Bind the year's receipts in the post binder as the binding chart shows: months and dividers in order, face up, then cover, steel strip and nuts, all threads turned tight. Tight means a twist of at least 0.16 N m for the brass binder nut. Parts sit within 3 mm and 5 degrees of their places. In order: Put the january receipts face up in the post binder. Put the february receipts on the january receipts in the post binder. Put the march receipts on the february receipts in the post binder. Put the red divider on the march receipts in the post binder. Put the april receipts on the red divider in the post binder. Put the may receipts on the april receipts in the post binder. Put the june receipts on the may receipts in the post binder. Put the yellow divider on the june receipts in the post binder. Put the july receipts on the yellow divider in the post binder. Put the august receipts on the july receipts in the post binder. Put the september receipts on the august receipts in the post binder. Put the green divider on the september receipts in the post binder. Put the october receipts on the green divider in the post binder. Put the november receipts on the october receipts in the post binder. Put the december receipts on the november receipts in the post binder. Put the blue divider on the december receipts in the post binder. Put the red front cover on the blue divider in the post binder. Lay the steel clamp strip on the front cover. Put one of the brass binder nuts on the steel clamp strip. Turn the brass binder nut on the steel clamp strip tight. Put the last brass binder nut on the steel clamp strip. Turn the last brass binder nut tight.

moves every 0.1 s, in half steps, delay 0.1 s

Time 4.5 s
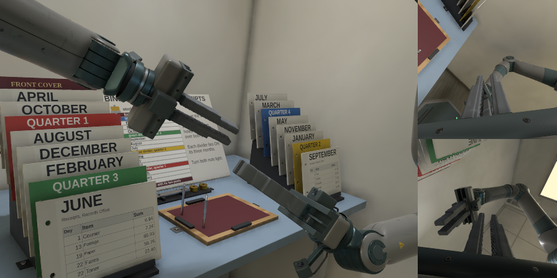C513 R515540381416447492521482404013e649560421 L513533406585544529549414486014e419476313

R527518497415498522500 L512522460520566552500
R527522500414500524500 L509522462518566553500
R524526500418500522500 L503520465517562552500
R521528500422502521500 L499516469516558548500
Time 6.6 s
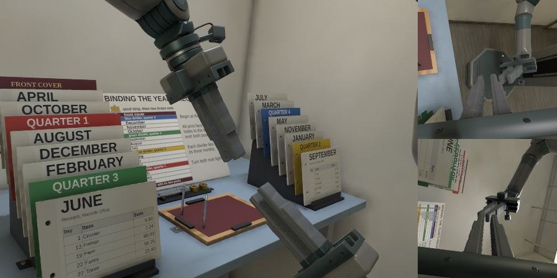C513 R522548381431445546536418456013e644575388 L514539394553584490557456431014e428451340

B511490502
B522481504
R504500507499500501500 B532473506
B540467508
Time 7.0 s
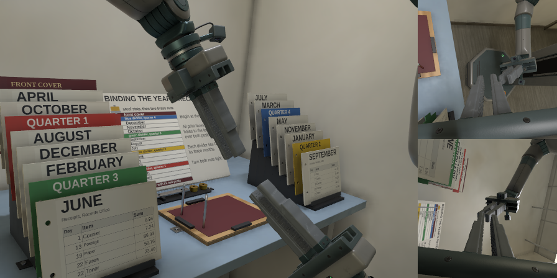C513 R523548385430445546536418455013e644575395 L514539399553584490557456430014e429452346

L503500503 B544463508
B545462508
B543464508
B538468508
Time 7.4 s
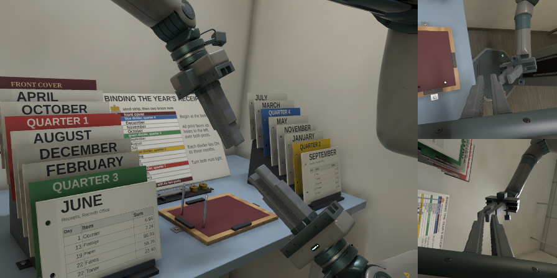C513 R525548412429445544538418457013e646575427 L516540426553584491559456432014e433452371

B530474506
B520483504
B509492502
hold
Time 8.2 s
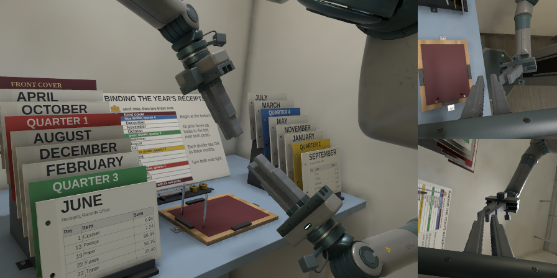C513 R526548425429444543538418457013e647575439 L517539438553584492560456433014e434452381

hold
hold
hold
hold
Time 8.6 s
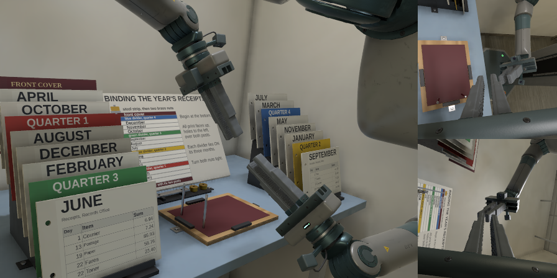C513 R526548426429445543538418458013e647575439 L517539439553584492560456433014e434452381

hold
R481520515 L517496522503500500500
R463536528500498500500 L533492546506498500500
R466534528 L552486577510498502500
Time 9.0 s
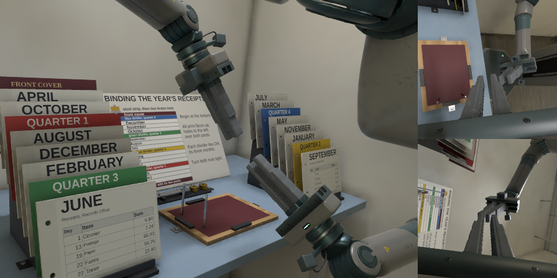C513 R526549426429445543538418458013e646575440 L517539440553584492560456433014e434452382

L566484597511498503500
R497506505 L574484606511498503500e553484601
L578484610513496502500e560482600
L578486610514496504500
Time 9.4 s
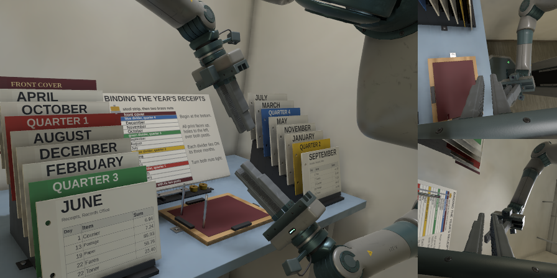C513 R521553430428444542539418458013e642575441 L527537455552585497561460431014e441450396

L576488612515496502500
L575490613514496501500
L575492613514496501500
L576496612513496502500
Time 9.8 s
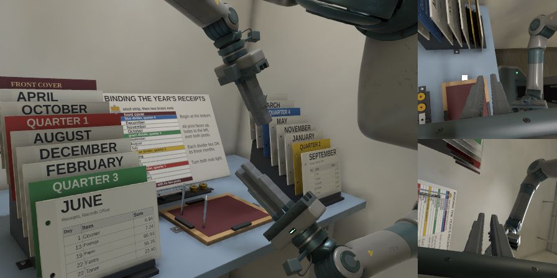C513 R521553430428445542539418458013e642575441 L540535474551586504563466430014e452448412

L576498612513496502500
L576502612513496502500e582512580
L572504607513496502500e584516575
L564506596e575518562
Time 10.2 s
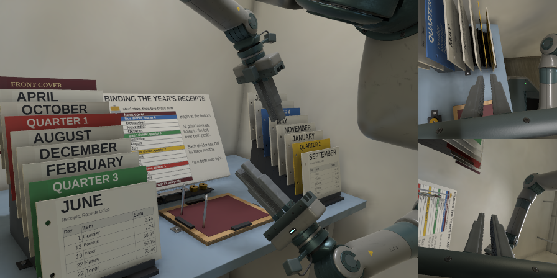C513 R521553430428445542539418458013e642575441 L552535493550586511564471429014e465450426

L552506577508498500500
L533504549
hold
hold
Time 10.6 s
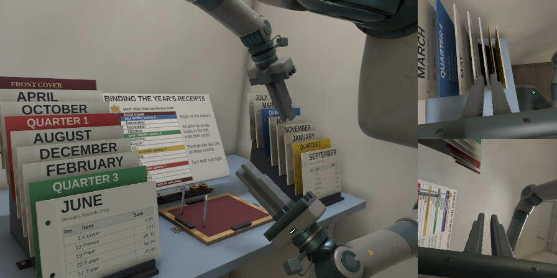C513 R521553430428445542539418458013e642575441 L562536508549586515565475428014e476452436

hold
hold
hold
hold
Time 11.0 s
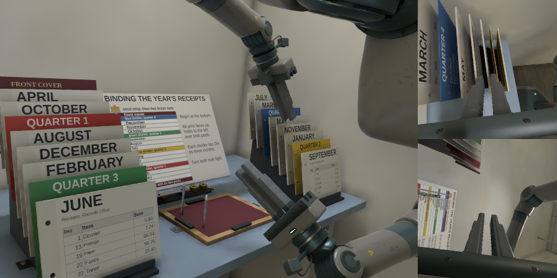C513 R521553430428445542539418458013e642575441 L562537509549586515565475428014e477453436

hold
R497500497 L497498497
hold
hold
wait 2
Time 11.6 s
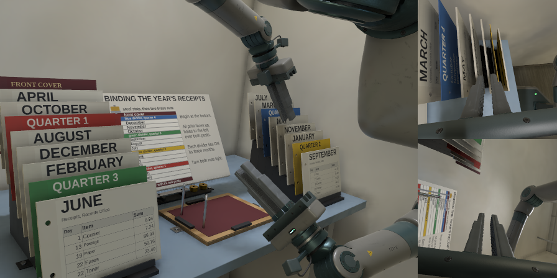C513 R521553430428445542539418458013e642575441 L562537509549586516565475428014e477453436

L503512495
L508526490
L511544488
L511552485
L511554485
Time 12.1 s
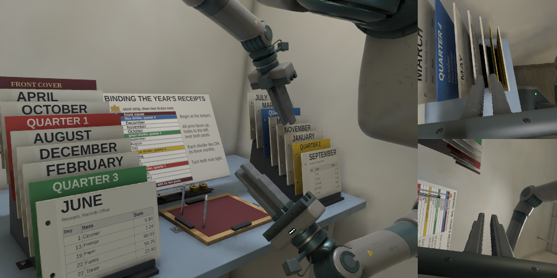C513 R521553430428445542539418458013e642575441 L563542507549586516565475428014e477456437

L511550485501500501500
L511542488
L508534490
L503520495
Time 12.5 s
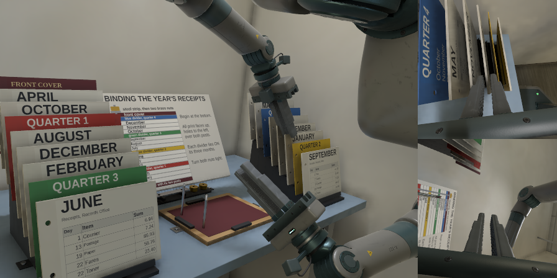C513 R521553430428445542539418458013e642575441 L565549506549586516565476428014e478459438

hold
L500502497
hold
hold
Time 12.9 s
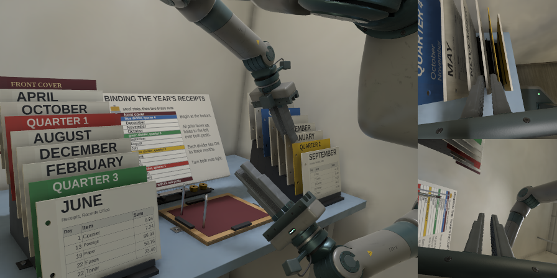C513 R521554430428445542539418458013e642575441 L565552505549586516565476428014e478460438

L500498497500500500486
hold
hold
hold
L499488499
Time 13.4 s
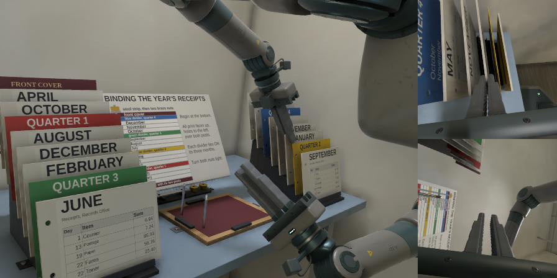C513 R521554430428445542539418458013e642575441 L565552505549586516565476428004e478460438

L496470504
L492442510
L486412515
L474394510e483444478
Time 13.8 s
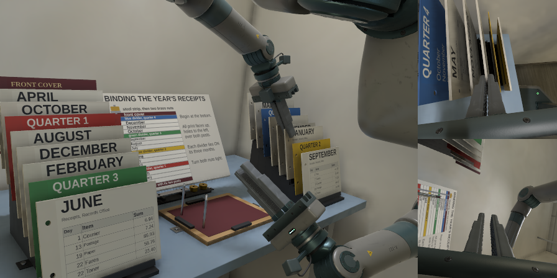C513 R521554430428445542539418458013e642575441 L564547506549586515565476428004e478458438

L458390495
L438408470
L421438445
L408464424
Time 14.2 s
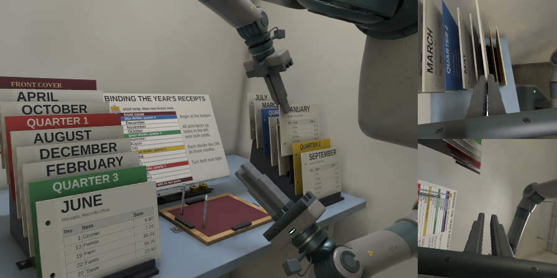C513 R521553430428445542539418458013e642575441 L556530505549586516565476428004e473448433

L403478413
L403484410
L403484410
L403486410e421496399
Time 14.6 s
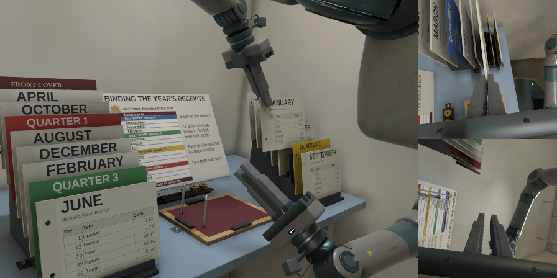C513 R521554430428445542539418458013e642575441 L540526491549586516566476428004e458444418

L401484411e426494394
L404488411496500496500
L410496412488500489500
L422506419478500482500
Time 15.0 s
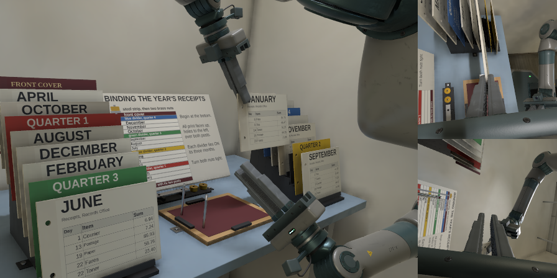C513 R521554430428445542539418458013e642575441 L523524476550585516565475429004e445443400

L437514430473500476500
L449520441469500471500
L456522445468500470500
L459520448466500468500
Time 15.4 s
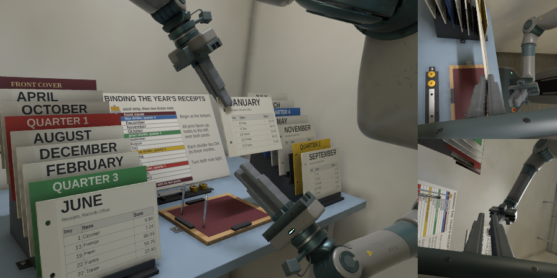C513 R520554430428445542539418458013e642575441 L512526464561579502560455434004e436453388

L459518448466500468500e488556487
L459518448466500468500
L459518448466500468500
R497494503 L463518453469500471500
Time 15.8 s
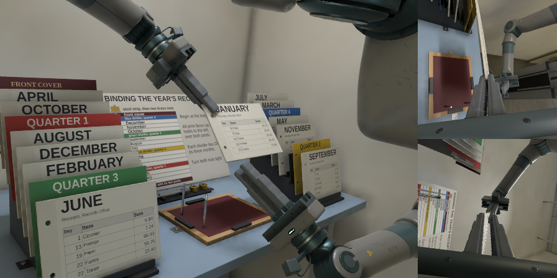C513 R521554429428445542539418458013e642575441 L504530455575565488550432446004e433463384

R487486509 L467514460473500476500
R476478516 L477508472481500482500
R471472518 L488504484
R471472518
